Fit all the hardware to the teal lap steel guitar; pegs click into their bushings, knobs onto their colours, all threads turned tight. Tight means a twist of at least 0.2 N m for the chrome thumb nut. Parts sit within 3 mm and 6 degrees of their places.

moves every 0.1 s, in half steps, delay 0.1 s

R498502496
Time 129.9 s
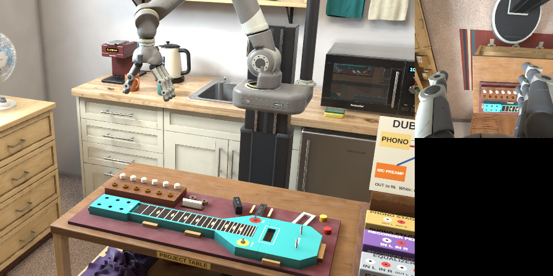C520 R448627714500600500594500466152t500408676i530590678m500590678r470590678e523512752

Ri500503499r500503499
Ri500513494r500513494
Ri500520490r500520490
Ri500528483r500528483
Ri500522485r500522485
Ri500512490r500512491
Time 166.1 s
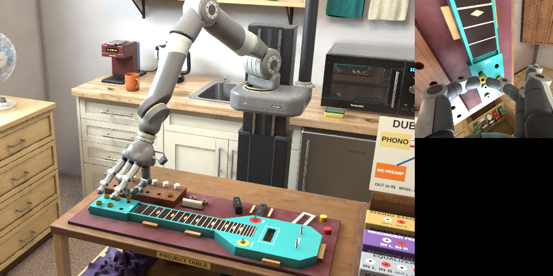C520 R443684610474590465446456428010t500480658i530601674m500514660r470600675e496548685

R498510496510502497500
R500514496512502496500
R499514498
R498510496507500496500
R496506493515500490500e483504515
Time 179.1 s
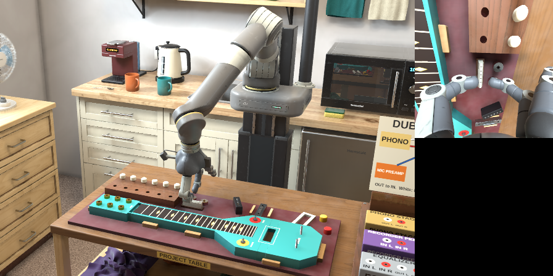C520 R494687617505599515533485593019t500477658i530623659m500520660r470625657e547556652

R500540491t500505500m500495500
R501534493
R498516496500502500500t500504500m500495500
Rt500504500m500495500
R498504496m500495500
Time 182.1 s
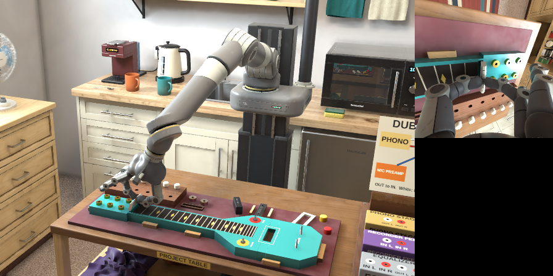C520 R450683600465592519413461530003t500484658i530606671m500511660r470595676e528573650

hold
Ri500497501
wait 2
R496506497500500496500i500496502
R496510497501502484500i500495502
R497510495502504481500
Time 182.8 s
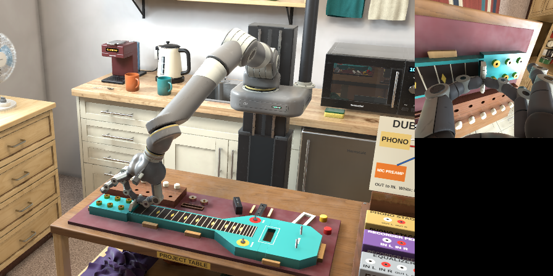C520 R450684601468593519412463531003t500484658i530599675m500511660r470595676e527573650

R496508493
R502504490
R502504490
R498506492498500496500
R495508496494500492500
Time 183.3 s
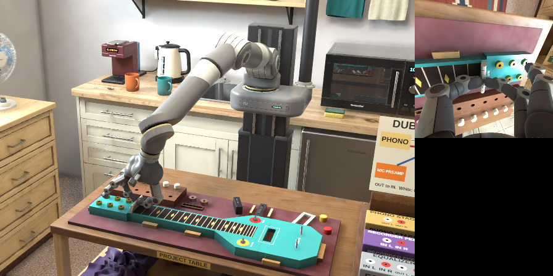C520 R450685600475595520410469532003t500484658i530595676m500510660r470595676e523576651

R495510498492498488500
R491512500490498485500
R489512501486500482500
R490512503486500478500
R490512503489500479500
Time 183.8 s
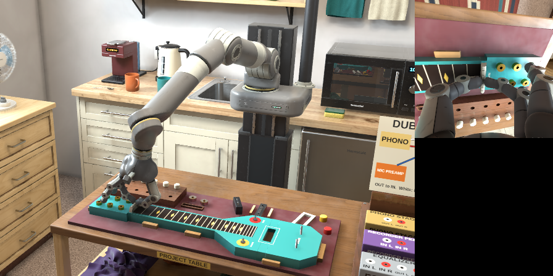C520 R449687601490599509407487533003t500484659i530595676m500510660r470595676e513573656

R493508499494500488500
R496506497
hold
hold
Rt500505497m500493496
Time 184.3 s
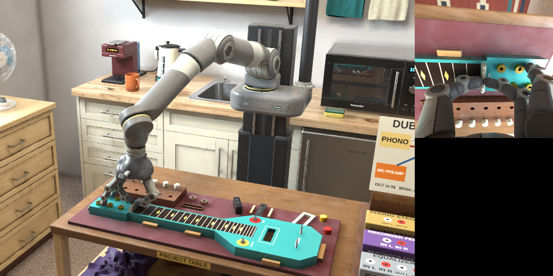C520 R449687601495600506406493534003t500484658i530595676m500511660r470595676e509573658

R496504497t500501499m500498499
Rt500499500m500501500
R496500497t500497500m500502500
R498488496t500496500m500504500
R497474499t500494500i500505497m500508500r500505498
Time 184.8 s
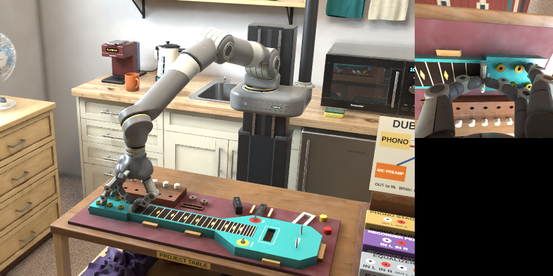C520 R448687601495600506406493534005t500483658i530595676m500512660r470595676e509573658

R489468522500494500500t500487500i500516491m500515500r500515492
R480474548500484500500t500489500i500517491r500522488
R468486579499468498500i500521487r500520488
R463496600497452495500t500497500i500516489r500514490
R458500611497444495500t500499500i500511491m500501500r500508493
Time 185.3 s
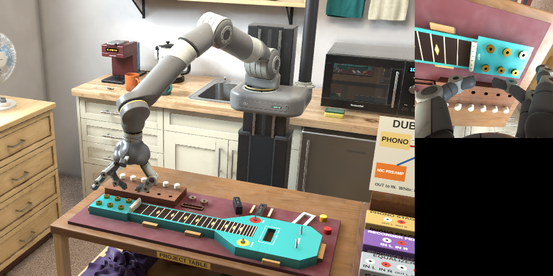C520 R443680618495600504401495511033t500471658i530619662m500527660r470619662e505558668

R457502614497442495500e451430597
R460504610497442495500i500502498r500505496
R462504602499448494500i500505496
R469506588502460495500i500505496r500505496
R473510570500472496500r500502498
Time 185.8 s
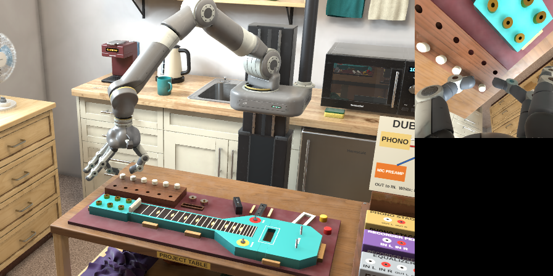C520 R432680647499600500408499461033t500470658i530624658m500527660r470624658e493548689

R482520545501486497500
R490524521i500501499
R497518504r500502498
R497508499500500500500r500503497
hold
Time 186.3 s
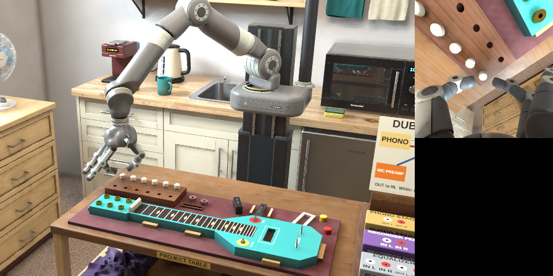C520 R430683653500600500411500455033t500470658i530623658m500527660r470622659e489549693

hold
hold
R499526498t500504500m500495500r500502498
R500546500t500505500
R499540498t500505500m500495500
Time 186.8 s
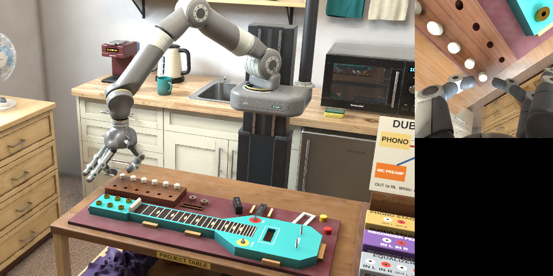C520 R430688654500600500411500455028t500473658i530623658m500524660r470621660e488552692

R498518496t500504500m500495500r500503497
Rt500503500m500495500
R499504498t500503500m500495500
Rt500503500m500495500
Rt500504500m500495500
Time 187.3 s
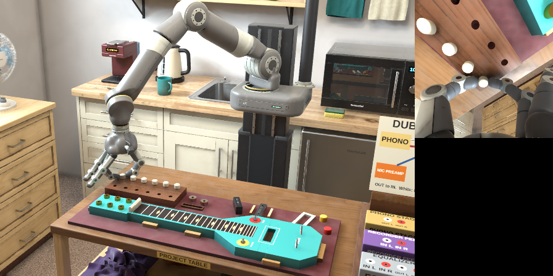C520 R430690654500600500411500455018t500477658i530623658m500518660r470621661e487553691

Rt500503498i500501499m500494497
Rt500510493i500498502m500483489r500501499
R499500498t500517489i500494505m500472480r500497503
R499476498t500518488i500491507m500470479r500493505
R499452494t500519490i500491507m500470480r500492506
R495440473i500494505m500470480r500492505
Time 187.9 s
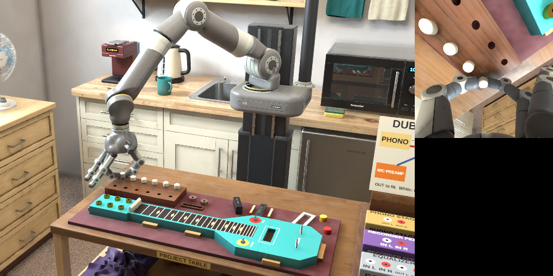C520 R430688654500600500411500455012t500480656i530616664m500515659r470617664e488552692

R489446447i500497502r500492505
R481468415501496502500r500492505
R479492394499494503500i500498501r500492505
R479502389499496503500i500497502r500492504
R479504396497496504500
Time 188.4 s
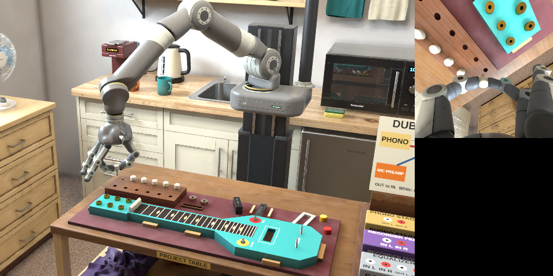C520 R427676634499600499412498453012t500480657i530608670m500515659r470603673e491557683

R482510412i500496502r500496502
R485518431499498503500i500499501m500469479r500495502
R489526456
R493526477i500499501
R495518491i500502499
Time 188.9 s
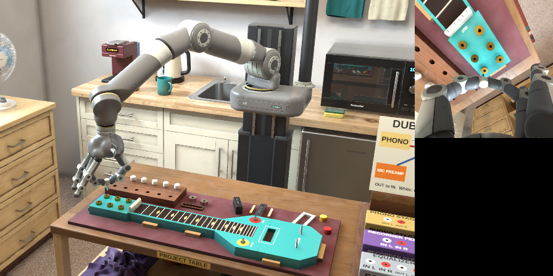C520 R424680616497600499413497451012t500480657i530606672m500515659r470595676e490571675

R495510496498500501500
hold
hold
hold
R499508498
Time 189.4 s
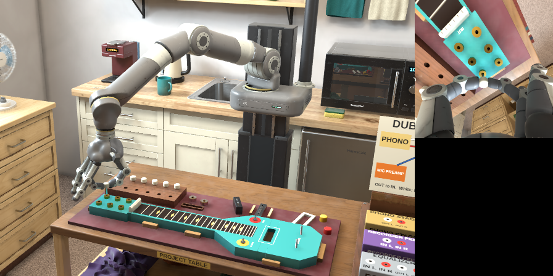C520 R423681616496600498413496451012t500480657i530606672m500515659r470595676e490571675

R497514499498500501500
R497516499
R496514497
hold
hold
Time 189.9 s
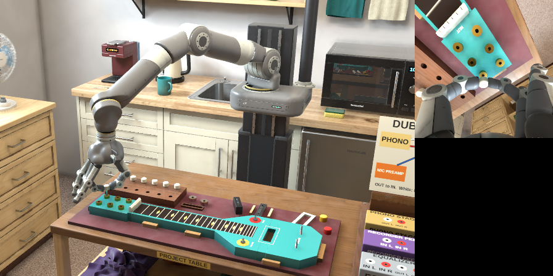C520 R423684616496600497413495451012t500480657i530606672m500515659r470595676e490572675

hold
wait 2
R498506496
R498512496
R498520496
R498528496
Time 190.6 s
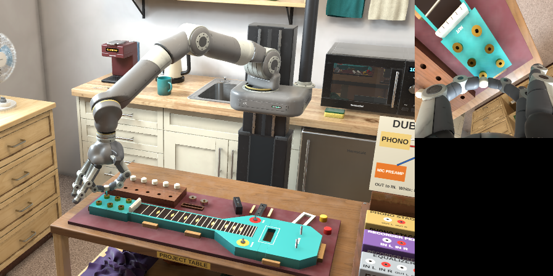C520 R423684616496600497413495451012t500480656i530606672m500515659r470595676e490572675

R498532496
R498530496
R498534496502500499500
R498540496
R499538498
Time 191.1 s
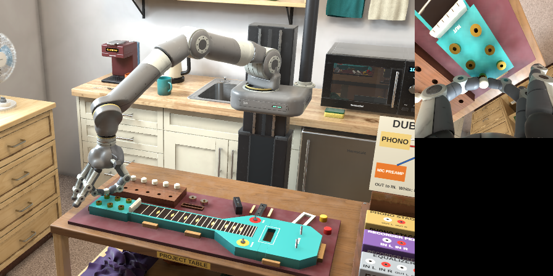C520 R423688616496600497413495451012t500481655i530606672m500516658r470595676e489575674

Rm500470482
R499534498
R499524498
R499514498
R499508498
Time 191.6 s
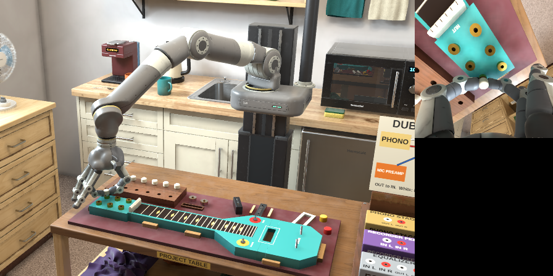C520 R423688616495600497413494451012t500481655i530606672m500515658r470595676e489575674

R499504498
R499504498
Rt500518490m500469479
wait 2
Rt500509495i500501499m500483491
R498504496t500500501i500501500m500499500
Rt500498500m500501500
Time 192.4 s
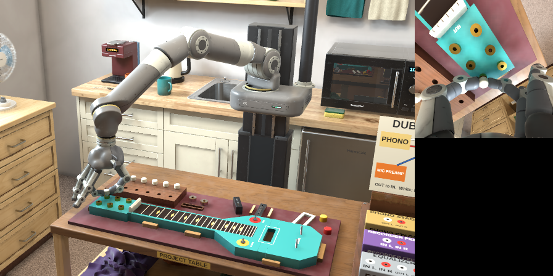C520 R423687616496600498413495451013t500480656i530605672m500516659r470595676e489574674

R498500496t500497500i500501499m500502500
R496480497t500496499m500502499
R498460501500504500500t500492501i500505497m500508500r500509496
R510460524500526500500t500494501i500512492m500509500r500517491
R524474546502552499500i500512491m500507500r500517490
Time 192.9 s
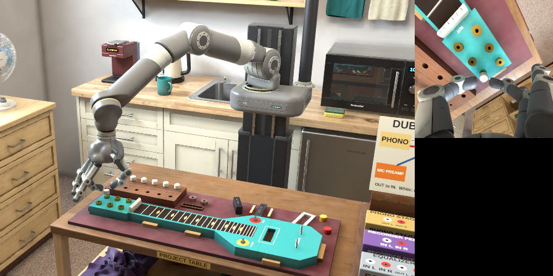C520 R424681619496600498409495459028t500473657i530611668m500524660r470602673e491567676

R529490557501576497500t500498501i500511491r500516489
R527498558501592497500i500509492m500501500r500515489
R527504558500596496500i500509492e531440516
R527504558500598496500i500509492r500507494e529444517
R528504560500598496500
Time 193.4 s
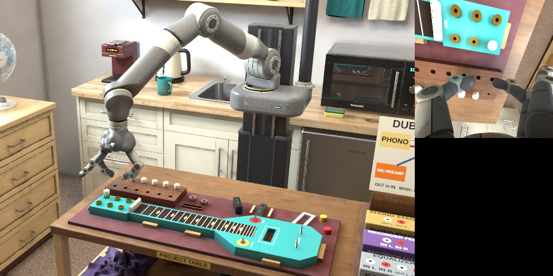C520 R432679634498600500405498532033t500471658i530619662m500527659r470623659e498555677

R529504557500596496500i500505496
R528508555501588497500i500504496
R524514551499574498500i500502498
R515522535500544500500
R506526517502516499500
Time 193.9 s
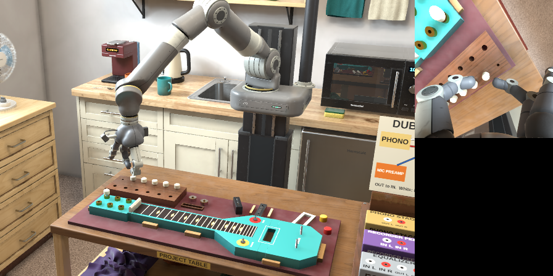C520 R440681650500600499459500591033t500471658i530625657m500527660r470624657e505547677

R504520503
R499510498
hold
hold
R501526497t500505500m500496501
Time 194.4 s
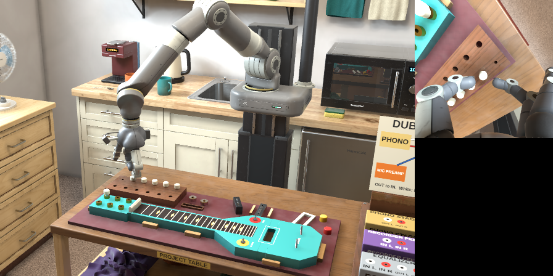C520 R440683651500600500460500592033t500471658i530625657m500527660r470624657e505548677

R501546497
R499538498m500495500
R498518496t500503500m500495500
Rt500502500m500495500
R499504498t500503500m500495500
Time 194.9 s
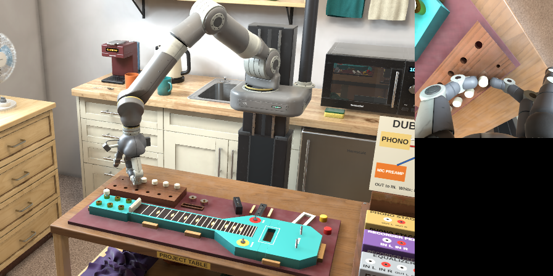C520 R441690651500600500460500592021t500476658i530625657m500521660r470624657e503552675

Rt500503500m500495500
Rt500504500m500495500
Rt500499499m500499499
Rt500506496i500496503m500488493r500497503
R499500498t500514491i500493506m500477485r500494505
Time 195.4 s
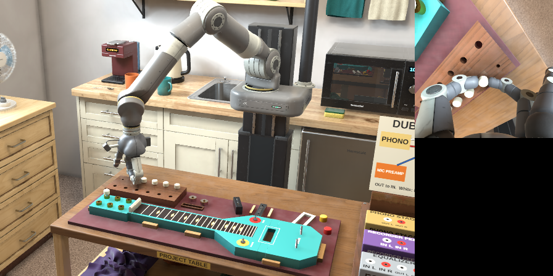C520 R441690651500600500460500592016t500478658i530625657m500517660r470624657e503552675

R499476498t500520488i500493506m500470479r500493506
R497448495i500492506m500472481r500492506
R490434476500498500500t500519490i500492506m500471481r500492506
R477440451501496502500i500492506r500492506
R463464422503494501500i500492505r500492505
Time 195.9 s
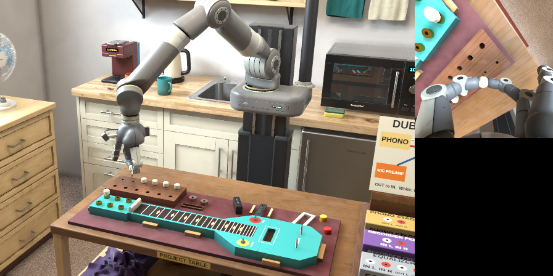C520 R438677646499600500459500591012t500480656i530613667m500515659r470613666e507547676

R454488400504492500500i500492505m500470480r500492505
R448502394504490500500i500492505r500492505
R449504396503490501500i500492505r500492505
R455504408501492502500i500492504r500492504
R458506418499494503500
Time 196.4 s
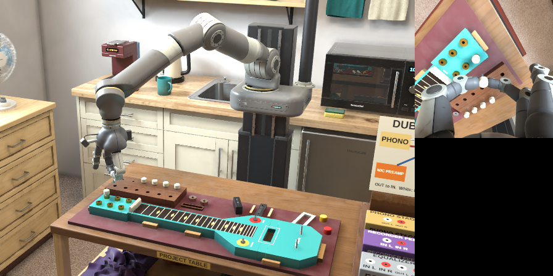C520 R426674620499600504451496587012t500480657i530600674m500515659r470601674e501568666

R462510425499494503500r500495502
R465518435i500497501r500496502
R468524447498498501500
R477528464
R483526480
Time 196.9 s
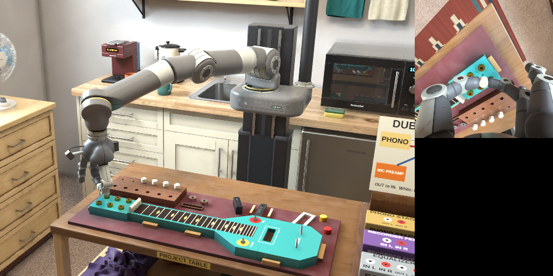C520 R420679606498600504449496586012t500480657i530595676m500515659r470595676e493595666

R488516486
hold
R490504489498500501500
hold
hold
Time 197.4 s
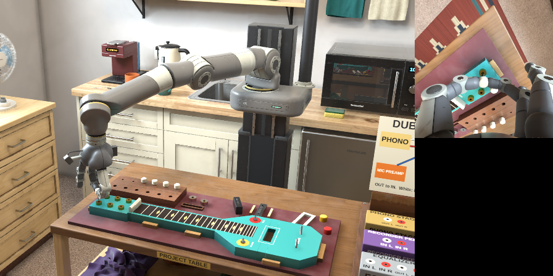C520 R419681605498600503449497586012t500480657i530595676m500515659r470594676e492597666

hold
R491510491
R492514493503500501500
R492516493
R493514490
R491510491
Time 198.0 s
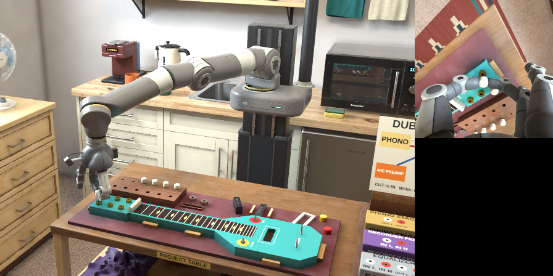C520 R419683605497600504449496586012t500480657i530595676m500515659r470594676e492599666

R491506491
hold
hold
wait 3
R491506491
hold
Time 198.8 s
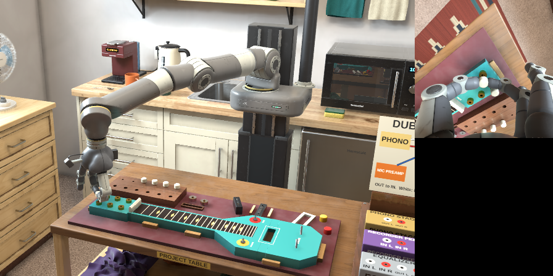C520 R419684605497600503449496586012t500480657i530595676m500515659r470594676e492599666

hold
R491514491
R491522491
R491528491
R489530492
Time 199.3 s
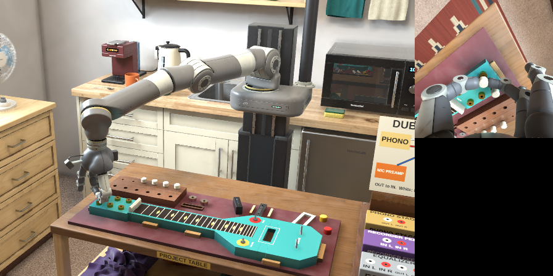C520 R420685605497600503449496586012t500480656i530595676m500515659r470594676e492601666

R489532492
R491536491500500500500
R491538491
R491540491
R489540492
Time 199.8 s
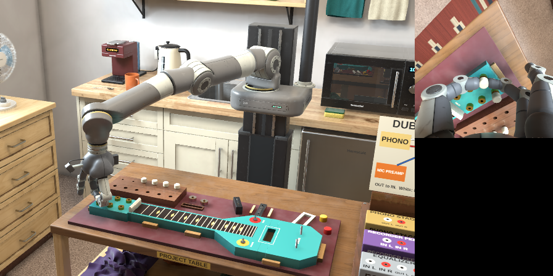C520 R419688605496600502449496586012t500481654i530595676m500516657r470594676e492603666

R490536494
R490526494
R490516494
R490510494
R489506492
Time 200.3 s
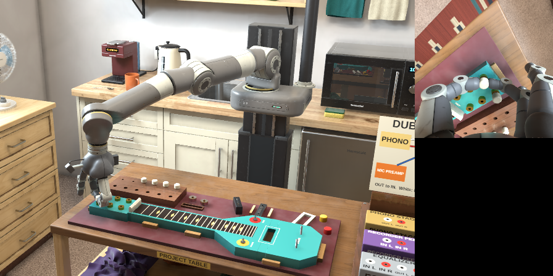C520 R419688605497600503449496586012t500481655i530595676m500516657r470594676e492602666

R489506492
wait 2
R489506492t500514493m500476486
Rt500505498m500491496
R489504492t500499500m500499500
R491500491t500498500m500501500
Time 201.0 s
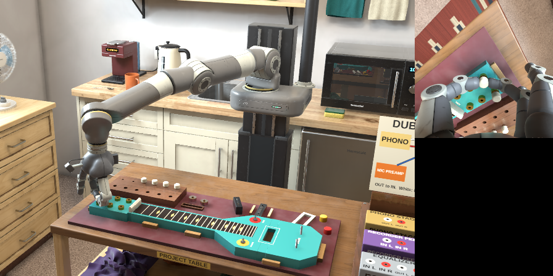C520 R419687605497600503449496586014t500480656i530595676m500517659r470594676e492601666

R491482491t500497500m500502500
R493462495502500499500t500496499m500503499
R505464511t500491502i500514493m500509500r500515492
R518482527501500497500t500494501i500520489m500508501r500520489
R525490532i500520488r500523485
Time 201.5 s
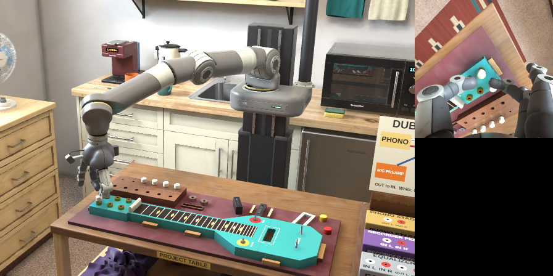C520 R422680609498600503449496586029t500472657i530606671m500524659r470606671e495587664

R532494540502502499500t500499501i500515489r500516489
R541498553i500511491r500511491
R547502561502504499500r500506495e538388521
R553504574i500505496r500502498e539392527
R561506584504504500500r500505496e541394533
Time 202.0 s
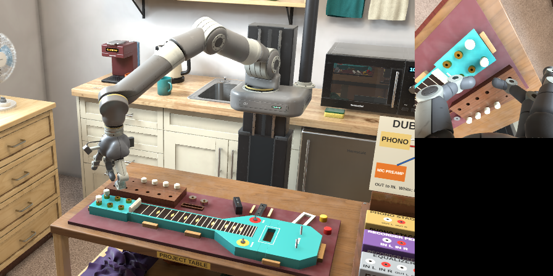C520 R433679624498600503450496587032t500471658i530624658m500526660r470621661e505562667

R563506584504506500500e540404534
R561506579r500503497
R549510569504504498500
R539516554
R525522532
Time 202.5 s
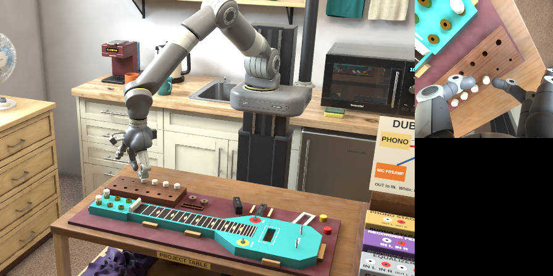C520 R448680645497600504454495589032t500471658i530625657m500526660r470624657e512545673

R512526514
R503520505
R500512500
hold
hold
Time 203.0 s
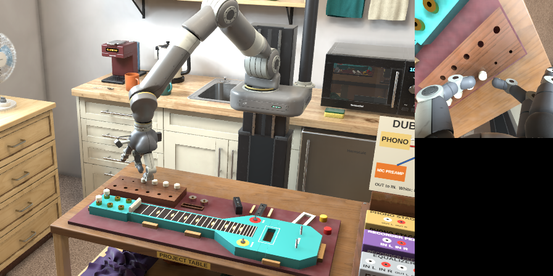C520 R450684647498600505454495588032t500471658i530625657m500526660r470624657e512546673

R499526498500502500500t500505500m500496501
R499544498
R499538498t500505500m500495500
R498518496t500504500m500495500
Rm500495500
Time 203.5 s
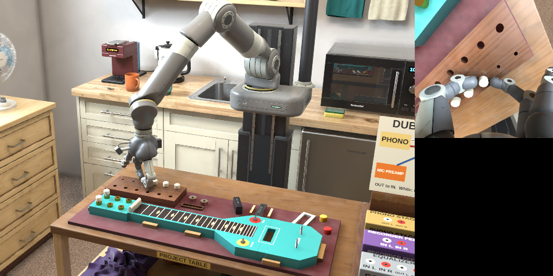C520 R450690647498600505455494589023t500476658i530625657m500522660r470624657e510549671

R499504498t500503500m500495500
Rt500503500m500495500
Rt500500499m500498500
Rt500506496i500498502m500488494r500497503
Rt500513491i500495505m500477485r500493506
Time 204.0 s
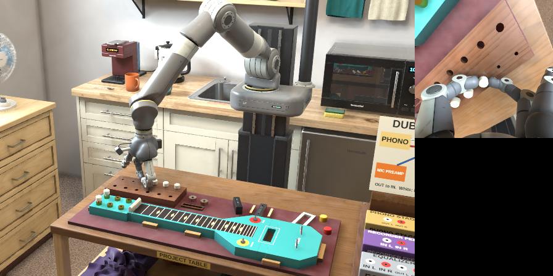C520 R450690647498600505454495589016t500478658i530625657m500517661r470624657e510550671

R498500496t500519488i500491508m500470478
R498476496i500491507m500472480r500492506
R497452495t500519490i500492506m500471481r500492506
R488442477i500492506r500492506
R475446452i500492505r500492505
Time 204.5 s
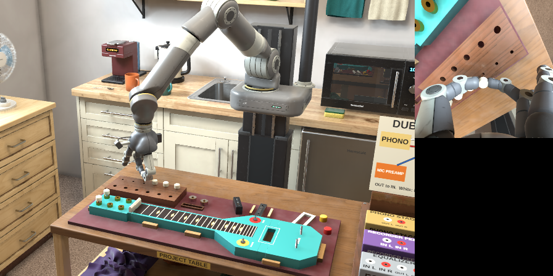C520 R449681645498600505455495589012t500480656i530613667m500515659r470612667e513545672

R459468424i500492505m500470480r500492505
R449490405502502499500r500492505
R447502401i500494504r500492505
R450506407500502500500
R458512423
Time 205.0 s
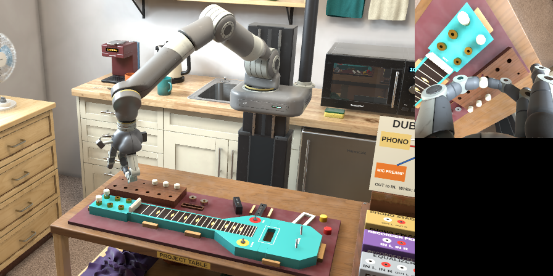C520 R438676622499600506456494589012t500480656i530603673m500515659r470601674e508561664

R466518439i500499500
R477524460
R487526480
R494518492i500498501
R495508496
